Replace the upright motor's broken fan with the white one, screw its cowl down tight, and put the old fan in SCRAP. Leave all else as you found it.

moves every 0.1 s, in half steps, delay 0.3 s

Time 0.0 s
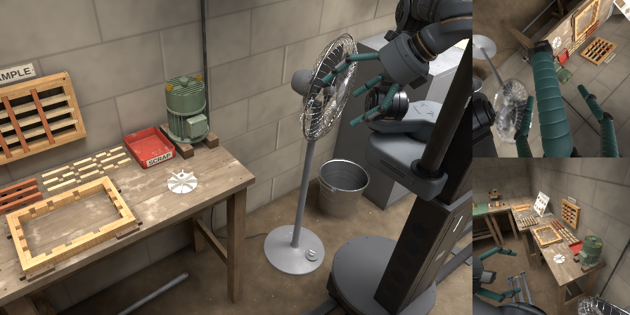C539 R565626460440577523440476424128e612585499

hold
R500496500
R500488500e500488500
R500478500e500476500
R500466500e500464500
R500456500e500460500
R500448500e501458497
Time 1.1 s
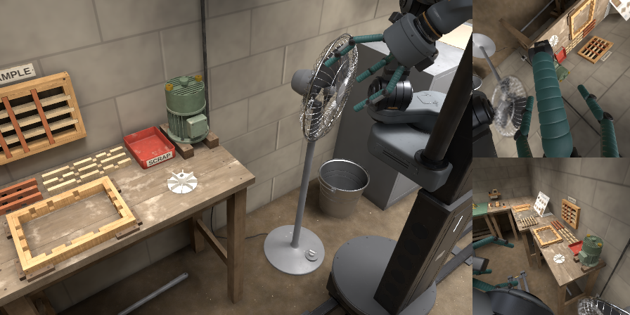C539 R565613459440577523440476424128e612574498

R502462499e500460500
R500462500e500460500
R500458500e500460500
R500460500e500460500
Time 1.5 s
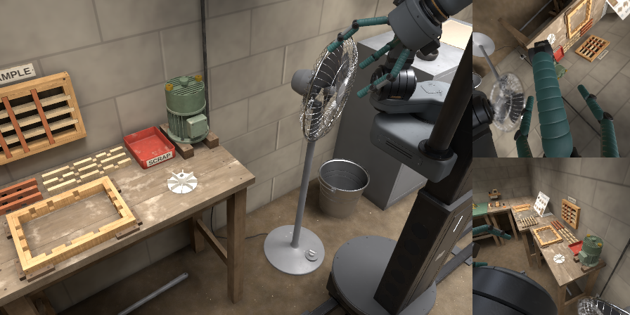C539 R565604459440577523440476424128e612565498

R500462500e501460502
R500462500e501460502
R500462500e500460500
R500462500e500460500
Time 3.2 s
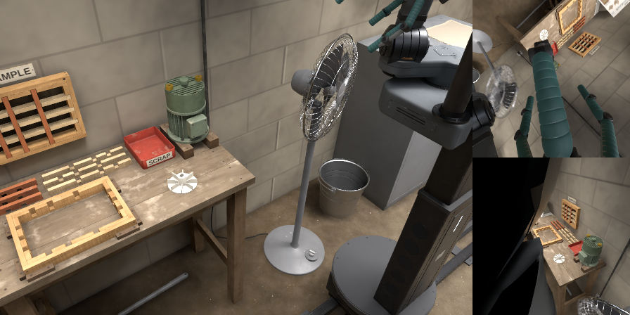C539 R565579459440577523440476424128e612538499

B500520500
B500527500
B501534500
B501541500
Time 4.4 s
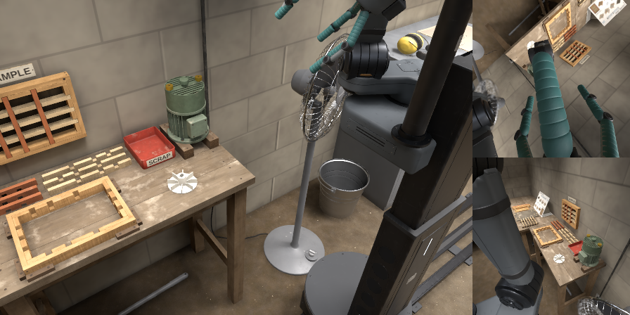C539 R525579432440577523440476424128e571538471

B500570501
B501570501
B501567500
B500566500
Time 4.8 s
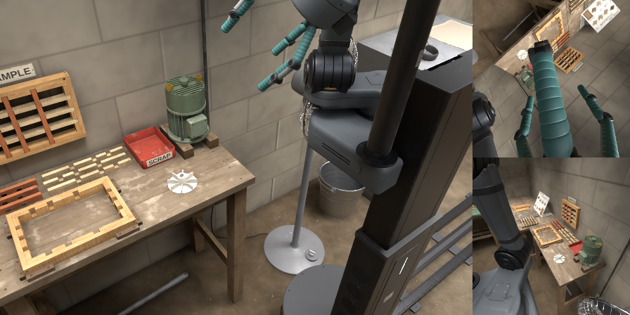C539 R499579414440577523440476424128e546538453

B501563500
B501559500
B500553500
B501548500
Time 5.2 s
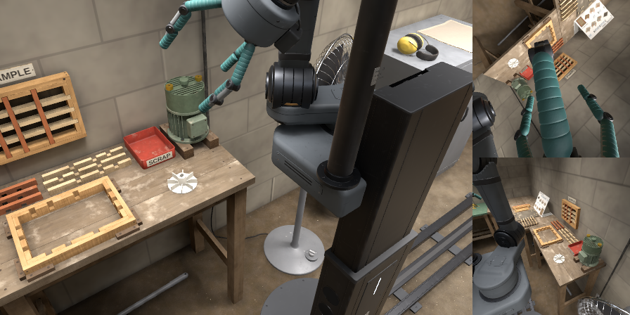C539 R475579397440577523440476424128e522538436

B501542500
B500536500
B500529500
B500522500
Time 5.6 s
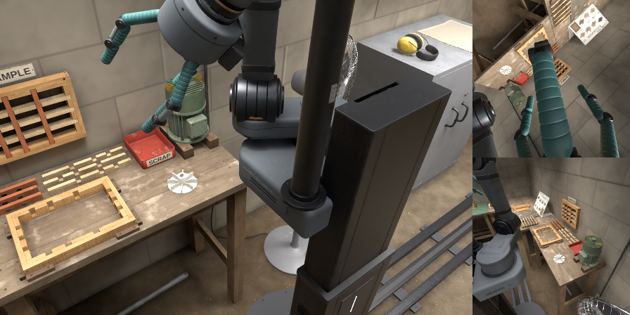C539 R457579384440577523440476424128e504538424

B500514500
B500506500
hold
hold
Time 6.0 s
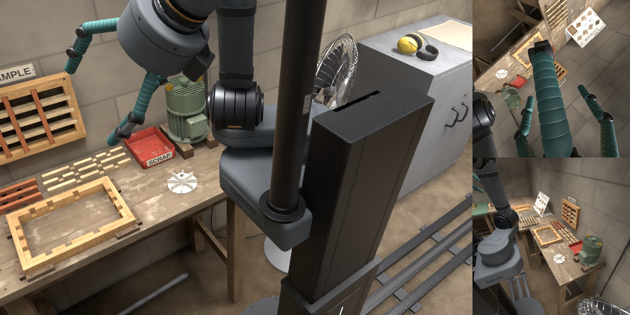C539 R448579378440577523440476424128e496538418

hold
hold
R497510520498502501497
R496518548496506500490
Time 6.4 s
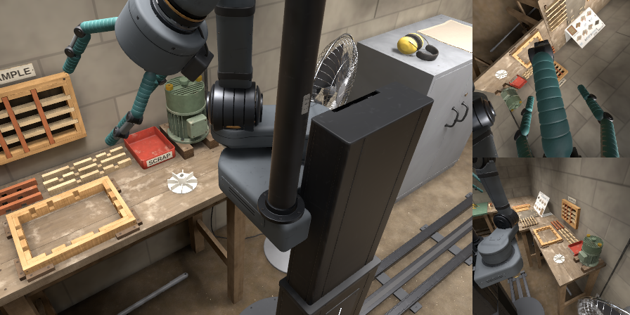C539 R449579378440577523440476424128e496538418

R497526579485516501500
R494534599475530504486
R494536606463546507500
R494536603452562508491
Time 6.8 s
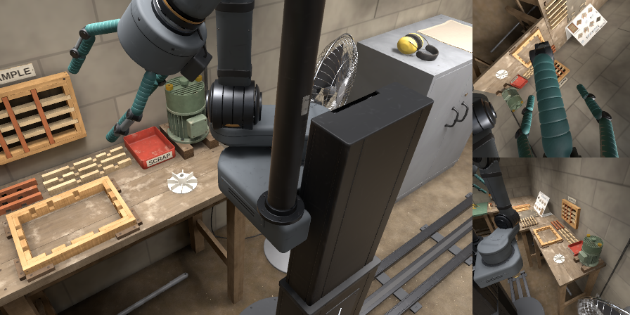C539 R448584391440577522434469432117e496537428

R496532593446572509500e548496588
R496528584444576510493e560490570
R500530589437590509500e568494566
R502528588433596511495e566500560
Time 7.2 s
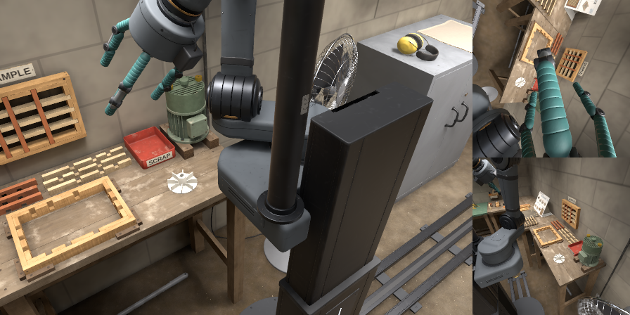C539 R446590409444580521418451470105e500538450

R500522571442584511500e555500543
R496522559448580510496e548500531
R495522562450582509500
R498520567452582508494
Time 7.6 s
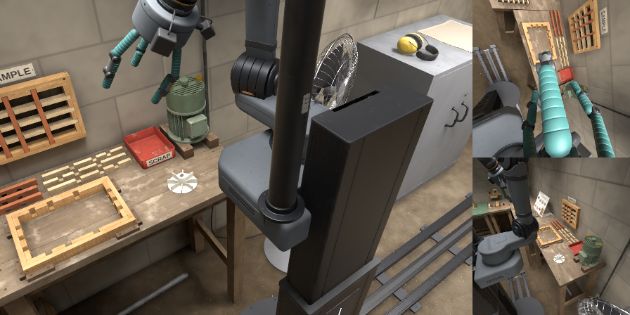C539 R447596426451585519428448547097e513537461

R498518567454582507500
R497520565455584506494
R496522564457586505500
R497522565460586506496
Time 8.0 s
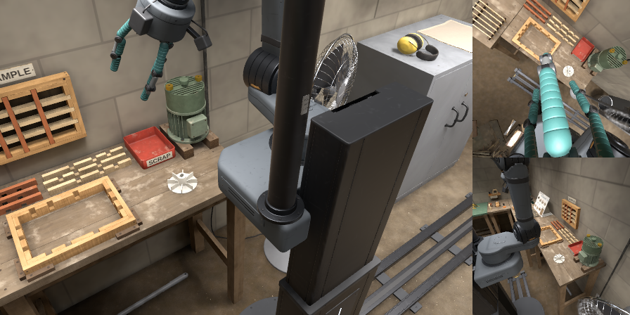C539 R446600440457589516478473594088e522538465

R497520565462586505500
R499520564463586504495
R497520565466588505500
R499520564468588504495
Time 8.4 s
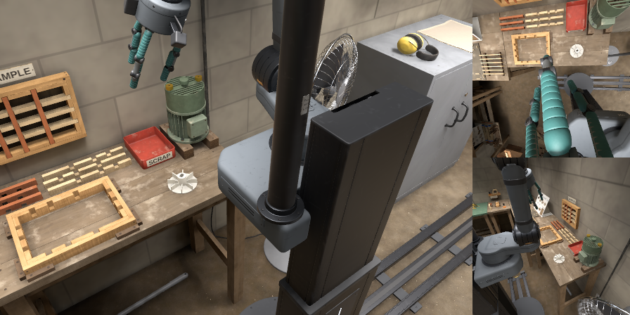C539 R445605454465593513543504590080e526537465

R499520564468590504500
R497522565470590503495
R497522565473590501500
R497522565473592501494e473510517
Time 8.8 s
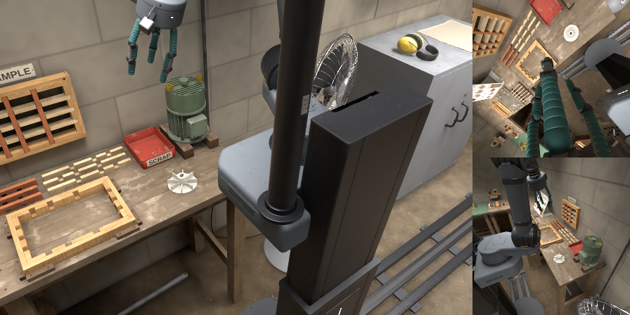C539 R445610468471595511589523539071e524537465

R498522563475590500500
R502522563477592499496
R498520563479594500500
R496522564481592499495
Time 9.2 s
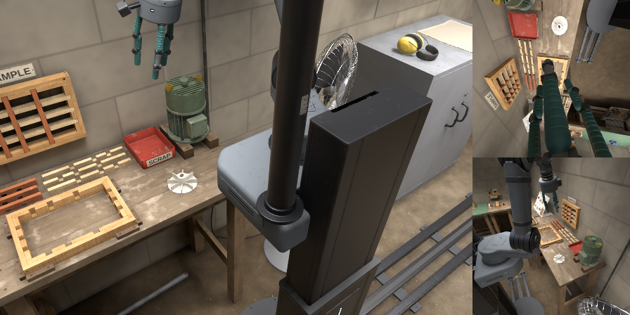C539 R444615482479597508592523467062e518539469

R496522564483592498500
R499524564483594498494
R499524564485596497500
R499524564488594495494
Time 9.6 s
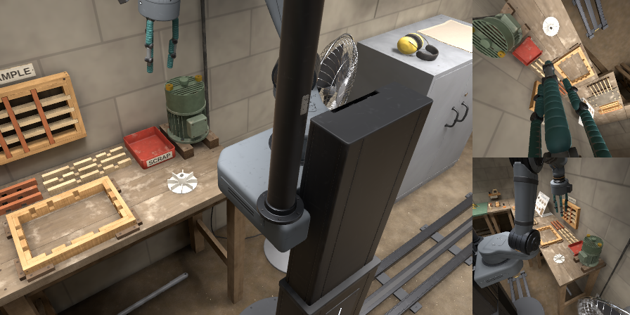C539 R443619496485599505547512412054e510542474

R498526567490594494500
R497530574490594494500e458534548
R496536589493592495500
R497544599494588494500
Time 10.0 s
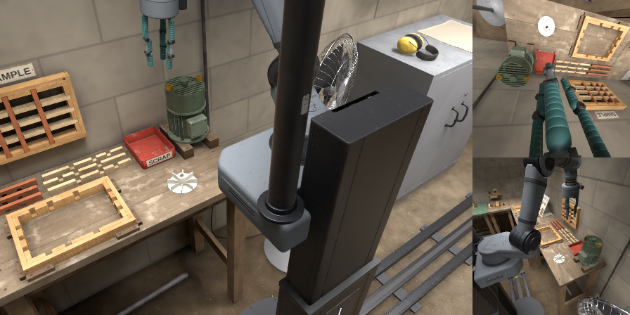C539 R443625511493600502476501403044e500546483

R496550602497572495500
R493554597500552496500
R496552582501530497500
R498548563502514499500
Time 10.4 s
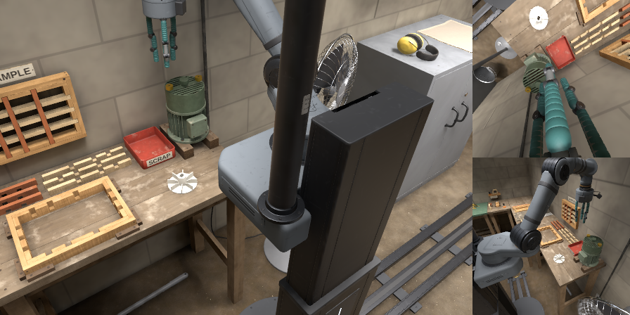C539 R442634531499600500422499437044e490557497

R498536538
R497524515
R497514504
R498508501
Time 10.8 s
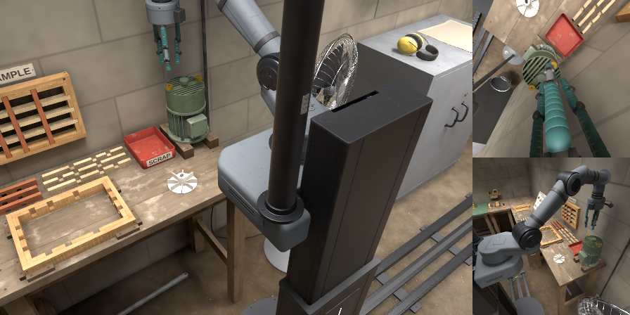C539 R441645546501600499413500450044e484568506

hold
hold
hold
hold
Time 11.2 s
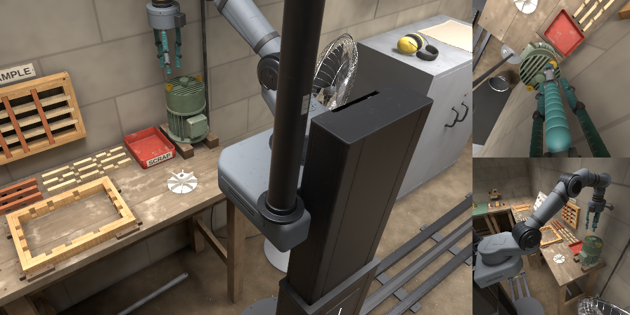C539 R441647546500600500414500450044e483568507

R496518497500496500497
R494536497500490500494
R488550495500486500500
R487556493501486502497
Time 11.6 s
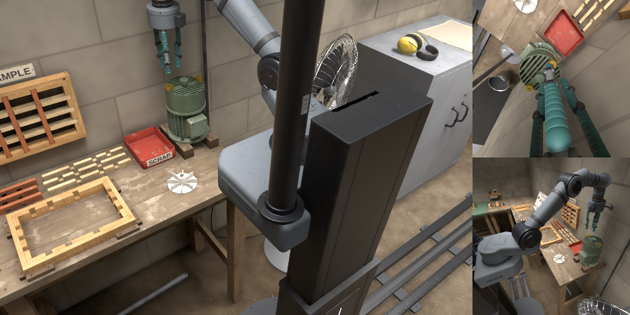C539 R441648546500600500414500448044e483569507

R490550494501490502500
R498540496
R500530500
R501528502e503518505
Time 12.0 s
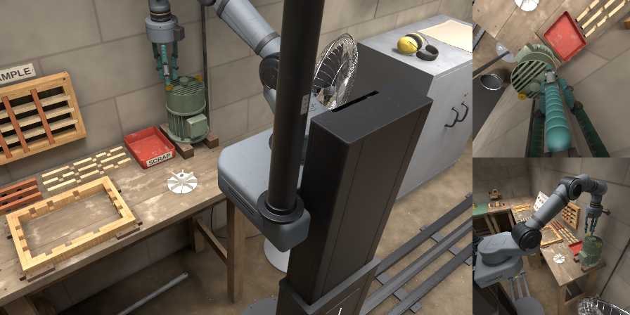C539 R438660545500600500420500441036e482573507

R498516501
hold
hold
R500500500500500500479
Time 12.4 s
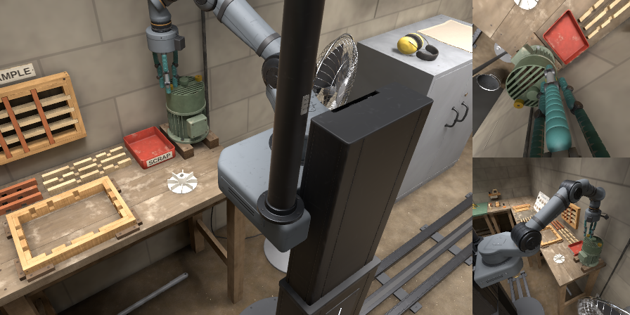C539 R438665545500600500420500441036e482576508

hold
hold
hold
hold
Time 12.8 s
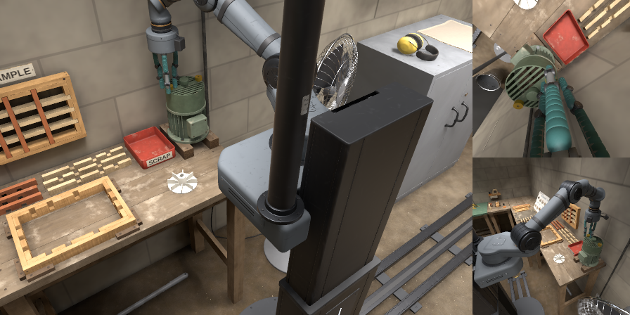C539 R438665545500600500420500441030e482576508

hold
hold
hold
hold
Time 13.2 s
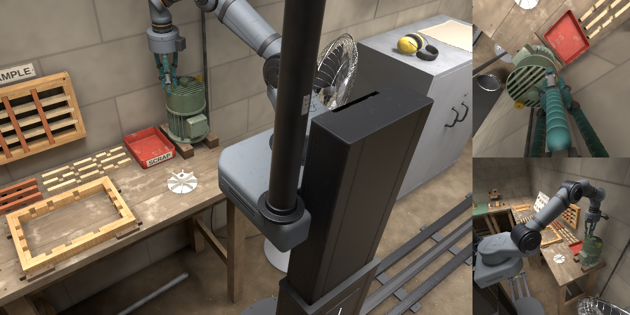C539 R439665545500600500420500441025e482576508

hold
R497498499500452500500
R497498499500406500500
R499498498500390500500
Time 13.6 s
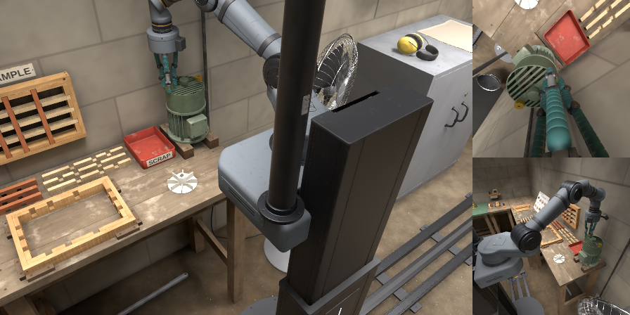C539 R439665545500600500420500440025e482576508

R499498498500388500500
R499498498500388500500
R499498498502388499500
R499498498502388499500
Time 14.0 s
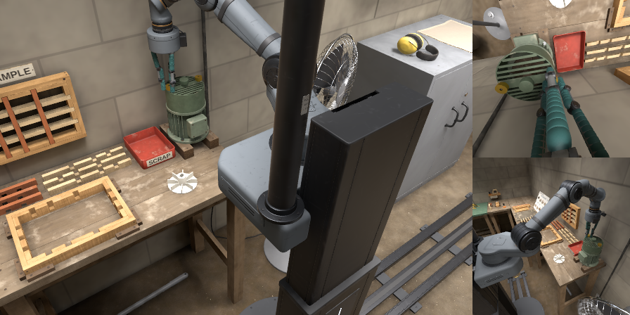C539 R439665545500600500484500401024e482575508

R499498498502388499500
R499498498502390499500e501506502
R499498498499390498500
R499498498500388500500
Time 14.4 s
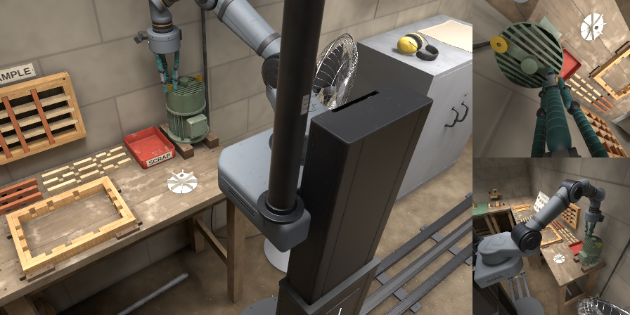C539 R439665545500600500564500423024e482575508

R499498498500388500500
R499498498502388499500
R499498498502388499500
R499498498501388497500
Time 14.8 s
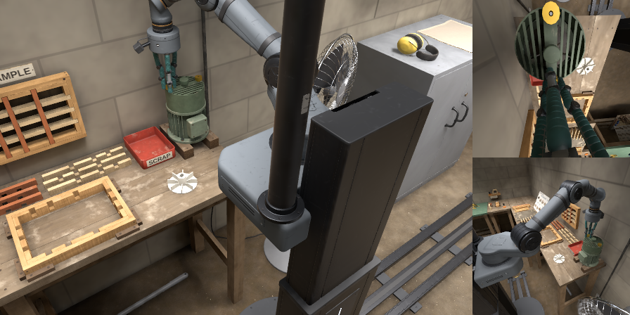C539 R439665545500600500600500497024e482575508

R499498498499390498500
R499498498499390498500
R499498498500388500500
R499498498500388500500e503506501
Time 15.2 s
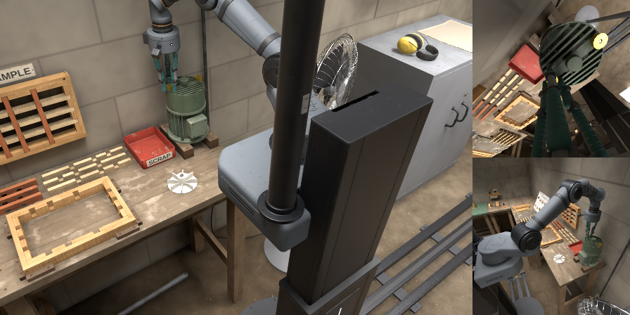C539 R439665545500600500569500573024e482575508

R499498498502388499500
R499498498502390499500
R499498498500390500500
R497498499499390498500
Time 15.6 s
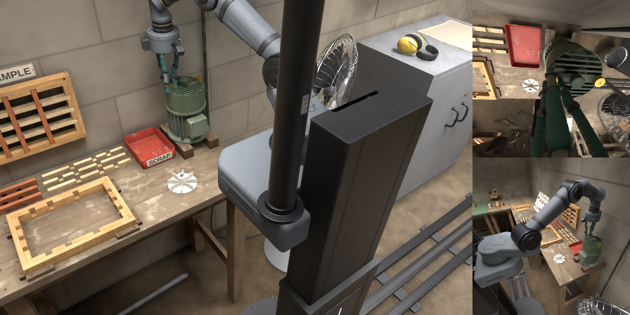C539 R439665545500600500490500600024e482575508

R497498499502390499504
R497498499502388499500
R499498498500388500508
R497498499500390500500
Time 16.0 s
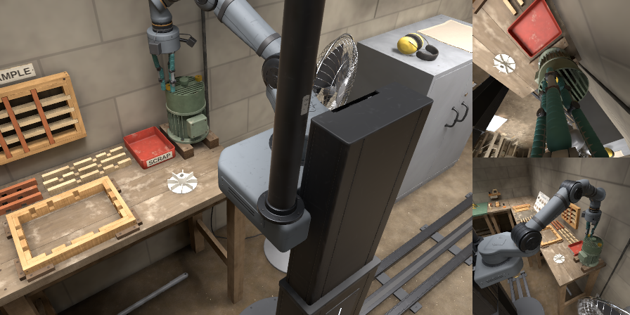C539 R439665545500600500420500559024e482575508

R499498498502398499500
R497498499502436499500
R497498499500476500500
hold
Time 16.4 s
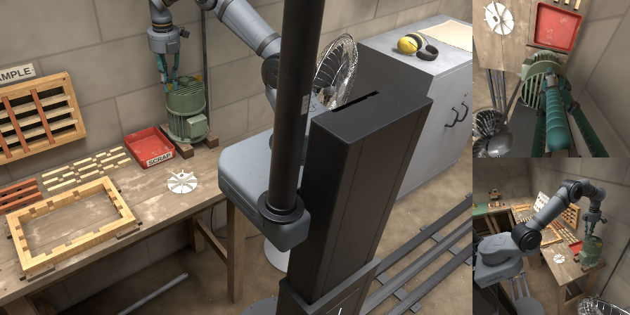C539 R439665545500600500402500481025e482575508

hold
R497498499501550502510e505508502
R497498499501600502508
R499498498499618503500
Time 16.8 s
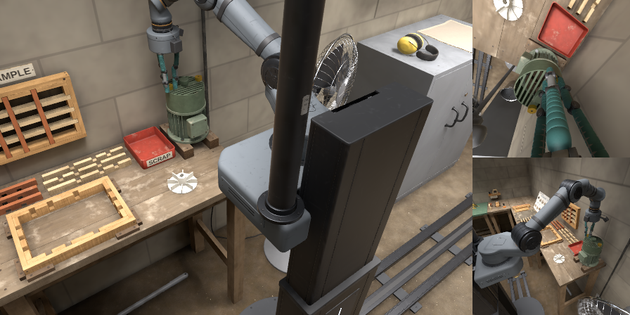C539 R439665545500600500404500471025e481575508

R500500500498620501500
R501502502500620500500
R501502502500618500500
R503500501500618500500
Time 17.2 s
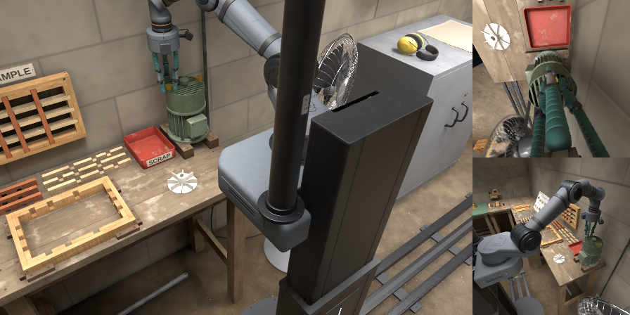C539 R438665544500600500413500550033e482575508

R502500499499618503500
R500500500501616502500
R501500502500618500500e503506501
R500500500498618501500
